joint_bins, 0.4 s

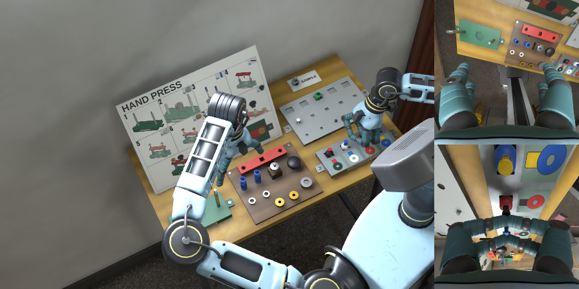R joints 7 67 -21 121 -103 75 49, 391 -248 31, 9 34 -93, -97 24 -1, 0, tips 19 -4 105, 19 6 105, -19 6 108, -19 -5 108. L joints 106 36 -90 97 -76 97 -28, 464 122 243, 0 0 -100, 0 -100 0, 112, tips 19 66 131, 19 -66 131, -19 -66 131, -19 66 131. Torso joints 677. Base. Camera -139 514 1458, 47 -27 -84, -64 -77 -11

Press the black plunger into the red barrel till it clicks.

143 121 124 136 125 141 141 0 128 129 128 128 128 129 128 128 128 128 128 128 128 130 128 131 128 128 129 255 128 128 128 128 128 128 128 128 128 128 128 128 128 128 128 128
